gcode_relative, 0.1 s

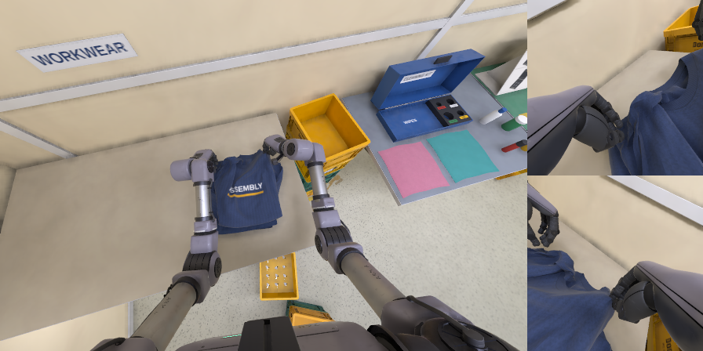R 595 -68 123, 1 19 -98, 92 39 9, 0, tips 12 52 119, 21 57 125, 5 56 125, -11 51 122, -29 52 109. L 578 181 93, -1 -16 -99, -100 9 0, 4, tips 15 -37 124, 21 -56 125, 5 -56 125, -12 -57 122, -30 -58 109. Base. Camera 216 -6 834, 36 -4 -93, -11 -99 0

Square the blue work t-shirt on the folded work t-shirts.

T2 G91 G1 X-3.0 Y0.2 Z1.1 A0.0 B0.0 C0.0 S11.2
T2 M100 (thumb) 0.1 4.3 -0.1
T2 M100 (index) 0.0 -3.3 -0.1
T2 M100 (middle) 0.0 -2.5 0.0
T2 M100 (ring) -0.2 -2.8 0.0
T2 M100 (little) -1.0 -3.2 0.0
